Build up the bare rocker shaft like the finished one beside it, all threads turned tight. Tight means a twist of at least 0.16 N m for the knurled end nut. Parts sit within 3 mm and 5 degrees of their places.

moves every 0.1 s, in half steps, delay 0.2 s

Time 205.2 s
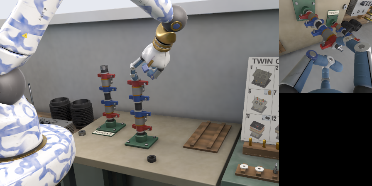C516 R504561485466579550455439565050t500528602i531518647m470518647e463472419

R513576454481512489500
R499588452479510488500
R487594451478508486500
R482596453479506488500
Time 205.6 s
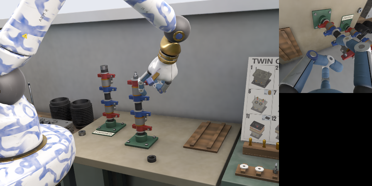C516 R508576475476587542457451576050t500528602i531518647m470518647e465474419

R482598453479506488500
R485596454480508490500
R485590456482508491500
R485580460483506493500
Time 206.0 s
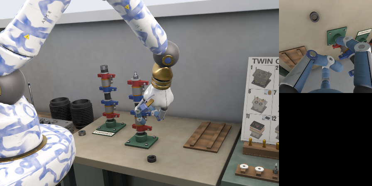C516 R505597465485594530457466584050t500528602i531518647m470518647e469477421

R488562470488504494500
R492542479491502495500
R495522489
R498506496
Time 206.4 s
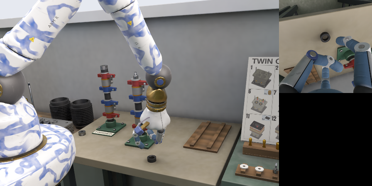C516 R502611458489597522459475588050t500528602i531518647m470518647e473481423

hold
hold
R503520501
R503538501
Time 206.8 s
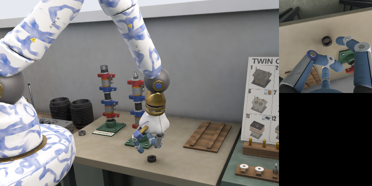C516 R502612457490597522459476588050t500528602i531518647m470518647e473481424

R503538501
R500526500
hold
hold
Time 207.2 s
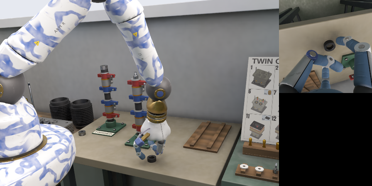C516 R503619457489597521459476588050t500528602i531518647m470518647e478487424

R500500500
hold
hold
hold
Ri497498501m503498501
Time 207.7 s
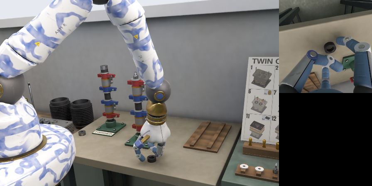C516 R503620457490597521459476588050t500528602i531518647m470518647e478487424

hold
Ri497498501m503498501
Ri497498501m503498501
Ri496498501m503498501
Ri496498500m504498500
